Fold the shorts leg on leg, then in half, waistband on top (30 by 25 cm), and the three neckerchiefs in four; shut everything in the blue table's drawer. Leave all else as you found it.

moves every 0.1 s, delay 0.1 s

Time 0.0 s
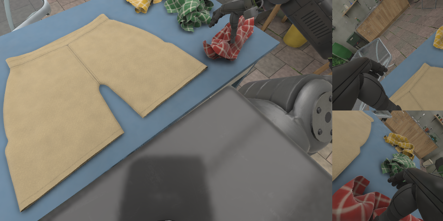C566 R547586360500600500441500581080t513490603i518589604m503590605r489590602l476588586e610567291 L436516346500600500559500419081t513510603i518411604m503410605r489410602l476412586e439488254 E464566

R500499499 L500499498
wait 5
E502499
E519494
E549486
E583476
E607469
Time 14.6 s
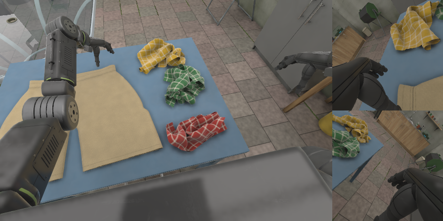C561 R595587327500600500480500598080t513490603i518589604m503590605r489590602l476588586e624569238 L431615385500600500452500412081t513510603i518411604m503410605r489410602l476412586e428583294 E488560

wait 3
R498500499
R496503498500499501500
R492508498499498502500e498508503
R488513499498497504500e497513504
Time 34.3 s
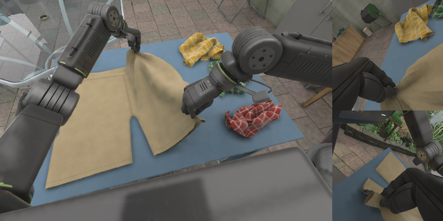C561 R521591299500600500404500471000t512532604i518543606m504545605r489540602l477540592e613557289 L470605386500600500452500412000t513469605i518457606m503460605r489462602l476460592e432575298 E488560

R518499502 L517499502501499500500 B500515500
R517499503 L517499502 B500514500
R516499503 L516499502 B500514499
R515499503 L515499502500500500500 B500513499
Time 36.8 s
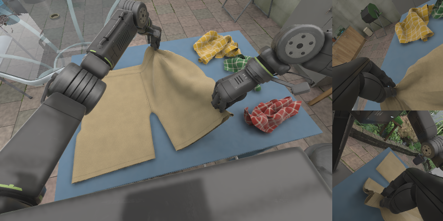C561 R541591303500600500404500471000t512532604i518543606m504545605r489540602l477540592e623550272 L489605390500600500452500412000t513469605i518457606m503460605r489462602l476460592e450568301 E488560

R487489495 L492495495
R482484493 L489492494e486501500
R479482492 L487491494e483500500
R476480491 L486491494e482498500
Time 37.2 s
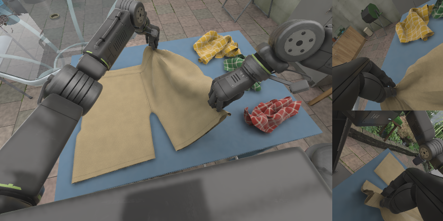C561 R536587302501600500404501471000t512532604i518543606m504545605r489539602l477540592e621551276 L487604389500600500452500412000t513469605i518457606m503460605r489462602l476460592e445569301 E488560

R474479491 L485491493e480498499
R472478490 L485491493e480496499
R470479490 L484491492
R467480489 L482492492
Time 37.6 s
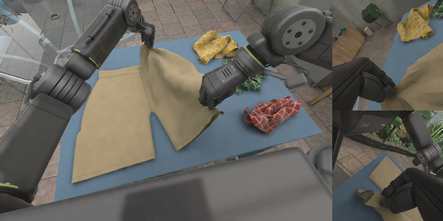C561 R528581299501600500404501471000t512532604i518543606m504545605r489539602l477540592e618553283 L483601388500600500452500412000t513469605i518457606m503460605r489462602l476460592e440568301 E488560

R466482488 L481493492
R464484487 L480494492
R463488487 L480495491
R461492487e465492536 L478497491e479501495
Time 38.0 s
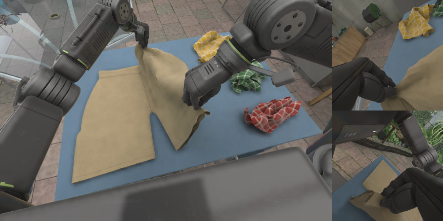C561 R516575295501600500404501471000t512532604i518543606m504545605r489539602l477540592e606554300 L476599385500600500452500412000t513469605i518457606m503460605r489462602l476460592e432569299 E488560

R459496486e463488534 L477499491e478499495
R458498486e460488533 L477500491e478499494
R456500485 L476501491
R455500485 L476502491
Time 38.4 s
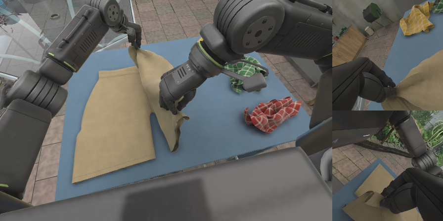C561 R502574291501600500404501471000t512532604i518543606m504545605r489539602l477540592e593551311 L469599383500600500452500412000t513469605i518457606m503459605r489462602l476460592e424570297 E488560

R455501485 L475503491
R455501485 L475504491
R455502485 L476505491
R456502485 L477506491501501500500
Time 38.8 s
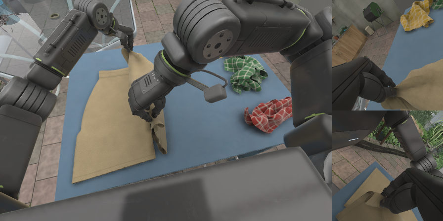C561 R487574287501600499404501471000t512532604i518543606m504545605r489539602l477540592e576549320 L461601380500600500452500412000t513469605i518457606m503459605r489462602l476460592e418572294 E488560

R457504485 L477506491502501499500
R458509485 L478508491503502498500i496527484
R459514485e455502507 L479509491503503498500
R460521485 L480511492504503498500
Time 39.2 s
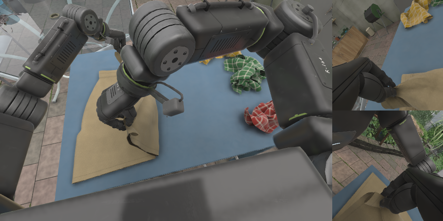C561 R473577282501600499404501471000t512532604i518543606m504545605r489539602l477540592e559548324 L453603378502600503451503413000t513469605i518457606m503460605r489462602l476460592e412575290 E488560

R462526486 L481513492504503497500
R464530486 L482515492505503497500
R466532487 L482515492505503497500
R468532488 L484514493505503498500
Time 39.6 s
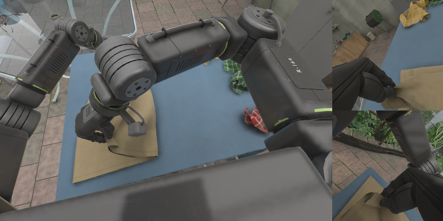C561 R461587278501600499404501471000t512532604i518543606m504545605r489539602l477540592e545553324 L447609376505600508448510415000t513469605i518457606m503460605r489462602l476460592e407580284 E488560

R471532489 L485514494504503498500
R474531490 L487513495503503498500
R478531492500501501500 L488513495503503498500
R480530493 L490512495503502498500
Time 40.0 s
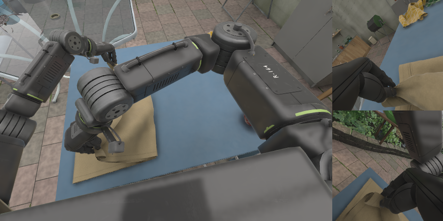C561 R452597275501600499404501471000t512532604i518543606m504545605r489539602l477540592e536559323 L442613374508599512445514418000t513469605i518457606m503460605r489462602l476460592e404583280 E488560

R482529493500502501500 L491512495503502499500
R483529493e486523493 L492511496502502499500
R485528494501502501500e487523492 L492511496502502499500
R487527495 L493510497
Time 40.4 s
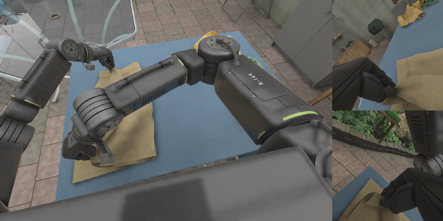C561 R445607273501600499404501473000t512532604i518543606m504545605r489539602l477540592e530566320 L439617373510598514444517419000t513469605i518457606m503460605r489462602l476460592e403585278 E488560

R489525495 L494509497502501499500
R490525495 L496509497502501499500
R492523495500501500500 L496508497502502499500
R493521496e496520492 L497507498
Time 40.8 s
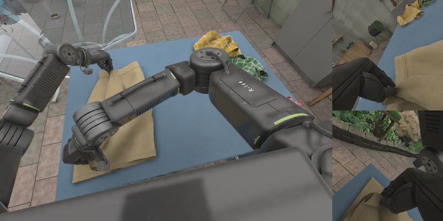C561 R442615272501600500403501474000t512532604i518543606m504545605r489539602l477540592e527571318 L437620373512598516443520421000t513469605i518457606m503460605r489462602l476460592e402587276 E488560

R495518497e499525491 L498506498501501499500
R497512498e500521492 L499504499
R499506499501501501500e501512496
hold
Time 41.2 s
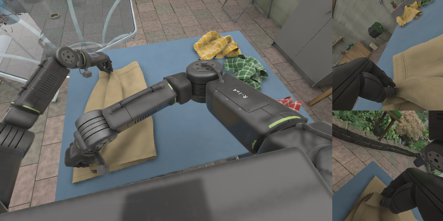C561 R440620271501600500403500475000t512532604i518543606m504545605r489539602l477540592e527578315 L436622373513598517442521421000t513469605i518457606m503460605r489462602l476460592e402588275 E488560

R501500499 L501499499
hold
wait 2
R500502499e501505498 L501500499498501502500
R500504499e502511496 L500502500496501503500
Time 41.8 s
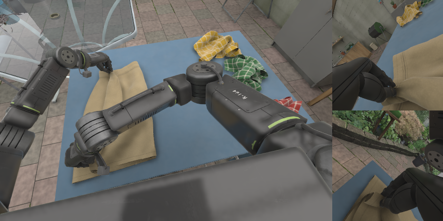C561 R440620271500600500403500475000t512532604i518543606m504545605r489539602l477540592e527578315 L436622373513598517442521421000t513469605i518457606m503460605r489462602l476460592e402587276 E488560

R499507498499500501500e503516494 L500504501494502505500
R499508498499500502500e504517493 L500506501493503506500
R499510498e504516493 L499507502492503507500
R499511497500500503500e503512494 L499507502491503507500
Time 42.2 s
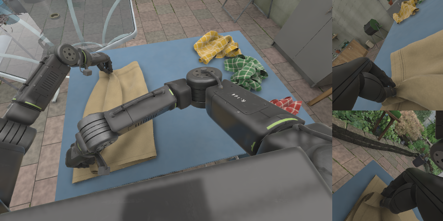C561 R439623271499600499403499475000t512532604i518543606m504545605r489539602l477540592e528583313 L436624373508599510439513422000t513469605i518457606m503460605r489462602l476460592e404585279 E488560

R498511497e503510496 L500507502491503508500
R498511497500500503500e502507497 L499507501491503508500
R498509498e502507497 L499505501493502507500
R499507499 L499504501494502505500
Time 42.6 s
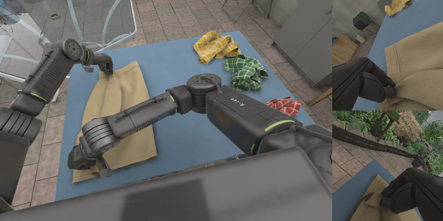C561 R438626270497600499403497475000t512532604i518543606m504545605r489539602l477540592e528586312 L435626373501600501436501423000t513469605i518457606m503460605r489462602l476460592e407583283 E488560

R500505499 L500502500496501503500
R501502499500500501500
hold
L501499499500500501500
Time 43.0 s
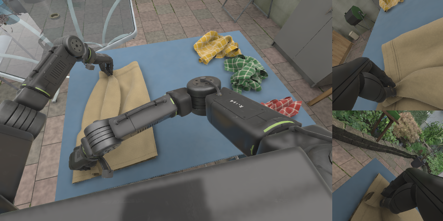C561 R438628270495600499403495475000t512532604i518543606m504545605r489539602l477540592e528587311 L434628374496600495435494424000t513469605i518457606m503460605r489462602l476460592e410581286 E488560

hold
hold
R499500499t507539476i497478488m500489494r500501500l499502501 L500499498t506461475i496523487m501509494r500498500l500498501
R498500498t504521490i499493496m500500498r500508501l498507501 L499500498500501500500t502479489i499508495m500498498r499490501l498491501
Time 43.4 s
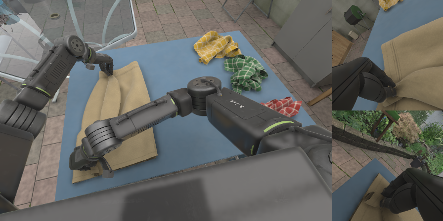C561 R438628270495600499403495475000t511532604i518543606m503545605r489539602l477540592e529588311 L434628374496600495435493424000t513469605i518457606m503460605r489462602l476460592e410581286 E488560

R497500498t502496499i499511500m501512500r499515501l498516501 L498500497t500504498i499488500m500488500r500483501l499483501
R497499498t502486501i499516500m501514500r500516500l500522500e499506496 L498500497t499514500i500483500m500485500r500484500l500483500
R497499498t501482501i499516499m501514500r501515500l501515499e500510494 L498499497499501501500t499517501i498483499m500483500r501490499
R497499498499500501500t500487501i500510499m501507500r501509499l502506499e500512492 L498499497i499490499m500490500r501492499l501494499
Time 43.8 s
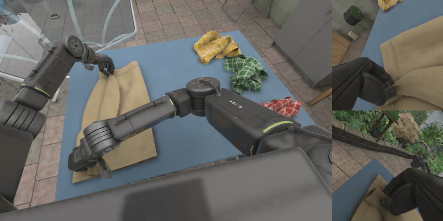C561 R436628270495600499403495475018t513525604i517555606m503557605r489555603l475559593e528589310 L433628373496600495435493425017t513475604i518444606m503446605r489445603l475442593e410581286 E488560

R497499498t500496500i500503500m501502500l501502499 L498498497t500504501i499497500l501496499
R497500498 L498499496500501500500r500497500
R497500498t500501500 L497499496500501500500t500499500m500500501
R497500498 L497499497i500501500
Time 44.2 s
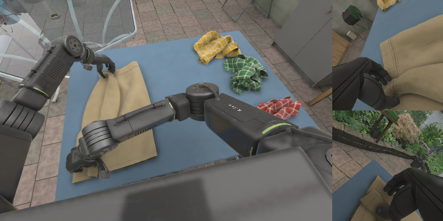C561 R435628269494600498403494475031t513517605i517561606m504561605r490561602l477563592e527591308 L432628372495600494434492425032t512483605i517438605m503439605r490439602l477438592e409581285 E488560

R497499499500500501500 L497499497500501501500
R497499499 L498499497
hold
L500499498500501500500
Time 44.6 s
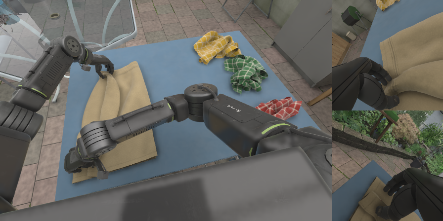C561 R434628269494600498403493475030t513518605i517561606m504561605r490561602l477563592e526591308 L431628372494600494433492426031t512482605i517439605m503439606r490439602l477437592e408581285 E488560

hold
hold
hold
hold
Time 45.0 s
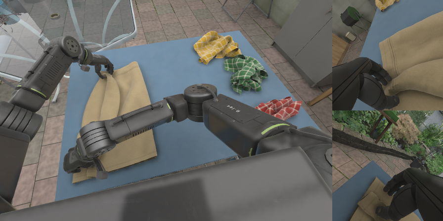C561 R434628269493600498403493475030t513518605i517561606m504561605r490561602l477563592e526591308 L431628371494600494433492427031t512482605i517439605m503439606r490439602l477437592e408581285 E488560

R499499498 L498499499
R496499497 L495499499500501500500
R493500496 L491499499
R492500497500500501500 L490500500499502501500
R491500497 L489500500499502501500
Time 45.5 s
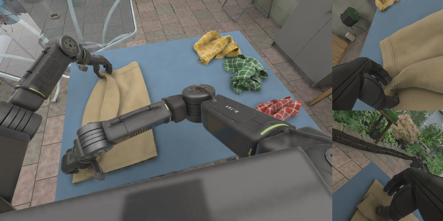C561 R431628268493600498403493475030t513518605i517561606m504561605r490561602l477563592e524591307 L428628371494600494432492427031t512482605i517439605m503439606r490439602l477437592e408580285 E488560

R491499497 L489499500
R491499496500500501500 L489499499500502500500
R491500496 L488499499500502500500
R491500496500500501500 L488500499
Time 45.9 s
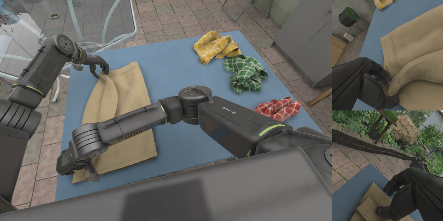C561 R428628267492600498403492475030t513518605i517561606m504561605r490561602l477563592e521591305 L424628372494600493430491429031t512482605i517439605m503439606r490439602l477437592e408579286 E488560

R491500496 L488500500500502501500
R491500496500500501500 L488500500500502501500
R491500496 L489499500500503501500
R491499496500500501500 L489499499
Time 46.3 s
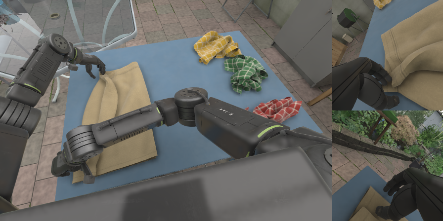C561 R425629266492600498404492475030t513518605i517561606m504561605r490561602l477563592e519591304 L420629372493600493428491431031t512482605i517439605m503439606r490439602l477437592e409577287 E488560

R491499496 L489499499500502500500
R491499496500500501500 L489499499500502500500
R491500496 L490499499500502501500
R492500497500500501500 L490499499500502501500
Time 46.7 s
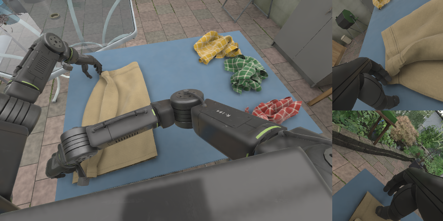C561 R421629265491600498404491475030t513518605i517561606m504561605r490561602l477563592e516591302 L416629372493600493427491433031t512482605i517439605m503439606r490439602l477437592e410576288 E488560

R493500497 L491499499500502501500
R496499498500500501500 L494499499
R498499499
hold
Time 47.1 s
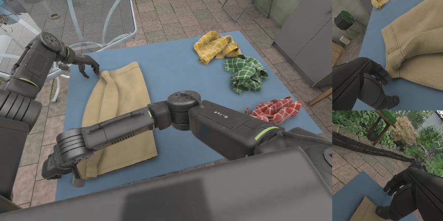C561 R419629265490600497404490475030t513518605i517561606m504561605r490561602l477563592e514591301 L413629372493600493426490434031t512482605i517439605m503439606r490439602l477437592e411574290 E488560

hold
hold
R502494500t500495500i500505500m500505500r500505500l500505500 L500494498500499500500
R503489500500501501500t500490500i500510500m500510500r500510500l501508500 L499489498501497499500
R504483502 L498484497502496498500
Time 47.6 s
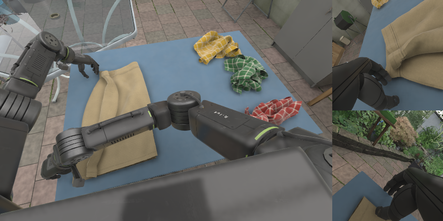C561 R419627265490599497404490475040t513513605i517566606m504566605r490566602l477568592e514591302 L413627372493600494426490433031t512482605i517439605m503439606r490439602l477437592e410574289 E488560

R504481503500502501500 L498481496502495498500
R505478504l500503500 L498478496502495498500
R506476506500502501500 L497477496502494498500
R507476508500502501500 L497477496503494497500
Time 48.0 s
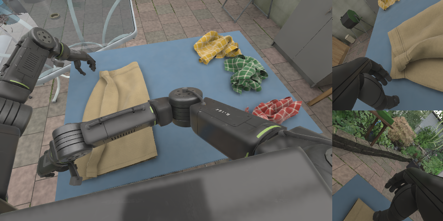C561 R421621266489599498403489477050t513508605i517571606m504571605r490571602l477573592e515589304 L412621372495600496430494429031t512482605i517439605m503439606r490439602l477437592e405575286 E488560

R508478510500502502500 L497478496503494497500
R509481512499502502500 L497480496503493497500
R511485513499502502500e512487515 L497482496503493497500
R512491515499502503500e515484518 L497486496503494498500
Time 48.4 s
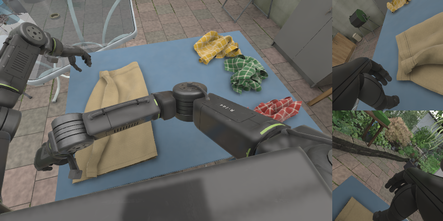C561 R423614270487599497403486480050t513508605i517571606m504571605r490571602l477573592e518586307 L411614371499600499436498423031t512482605i517439605m503439606r490439602l477437592e400575282 E488560

R514496518500502504500 L498489496502496499500
R515499521499501505500 L498492496501497499500
R517499524499501505500 L498493497
R519500528499501506500 L498493497500498500500
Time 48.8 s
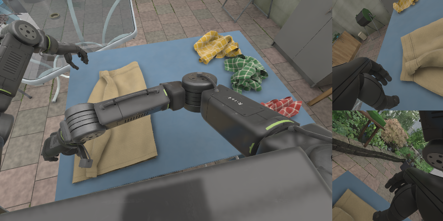C561 R427613277482598497404481481050t513508605i517571606m504571605r490571602l477573592e526583312 L409611370500600501439501421031t512482605i517439605m503439606r490439602l477437592e398575279 E488560

R521500532499502506500 L498493497
R522501536499502506500 L498494496500498500500
R524501538499502506500 L499494496500498500500
R525501541499501506500 L499495496
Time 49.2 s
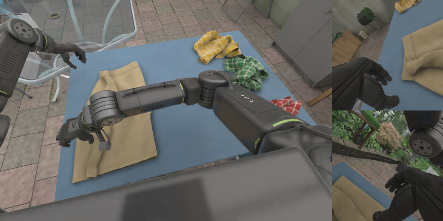C561 R434613288475597496405475484050t513508605i517571606m504571605r490571602l477573592e538584315 L408610369500600500441501420031t512482605i517439605m503439606r490439602l477437592e397575278 E488560

R526501543499501506500 L499495497500498500500
R527502545499501506500e539498503 L499496497
R527503546499502506500 L499496497500498500500
R527503546499502505500 L499497497
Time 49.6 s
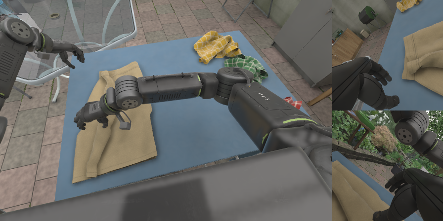C561 R442614303468595495407468485050t513508605i517571606m504571605r490571602l477573592e552584317 L408609369500600500442501418031t512482605i517439605m503439606r490439602l477437592e396575277 E488560

R527503546500502505500 L499497497500498500500
R526503545500501505500 L500498497
R526504544500501505500 L500498497
R524504542499501504500 L500498497500499500500
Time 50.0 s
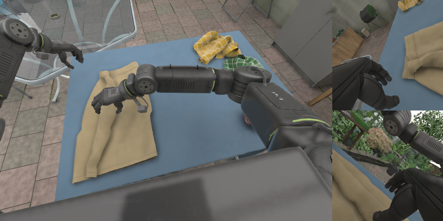C561 R450615318463593495408462487050t513508605i517571606m504571605r490571602l477573592e562582316 L407608368500600500444501417031t512482605i517439605m503439606r490439602l477437592e395575276 E488560

R523504539499501504500
R521503535 L500498498500499500500
R518503530500501503500 L501499498
R512501520 L501499498
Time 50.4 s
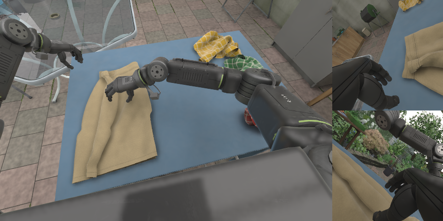C561 R457616331459591494410459488050t513508605i517571606m504571605r490571602l477573592e566584315 L407608367501600500444501417031t512482605i517439605m503439606r490439602l477437592e394575276 E488560

hold
hold
hold
hold
R498503498
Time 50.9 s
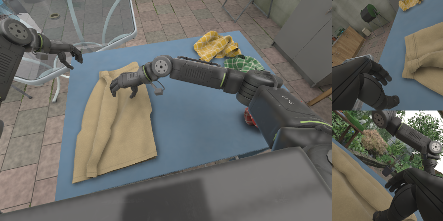C561 R459617333458591495410458488050t513508605i517571606m504571605r490571602l477573592e567585314 L407608367501600500445501417031t512482605i517439605m503439606r490439602l477437592e394575276 E488560

R495507496
R491511494500501500500
R489512493
R487513493500502500500
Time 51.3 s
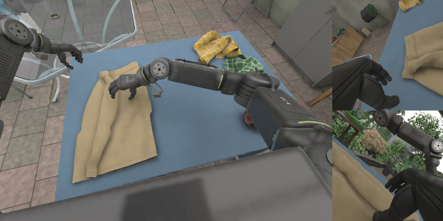C561 R456620332458591495410458489050t513508605i517571606m504571605r490571602l477573592e565586314 L407608367501600500445500417031t512482605i517439605m503439606r490439602l477437592e394575276 E488560

R487514492
R486513493500502500500
R487512494
R487511495
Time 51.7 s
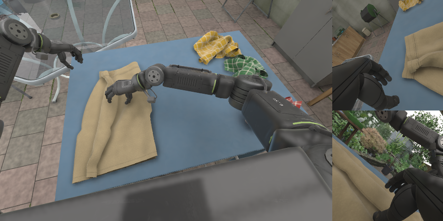C561 R451624330458591495410458491050t513508605i517571606m504571605r490571602l477573592e561588313 L407608367501600500445500417031t512482605i517439605m503439606r490439602l477437592e394575276 E488560

R487509495e487502500
R488507496
R488503496
R488501497
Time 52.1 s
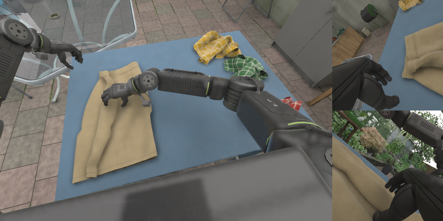C561 R447627329458591495410458491050t513508605i517571606m504571605r490571602l477573592e556589313 L407608367501600500445501417031t512482605i517439605m503439606r490439602l477437592e394575276 E488560

R488499497
R489499498
R489499498
R490499498
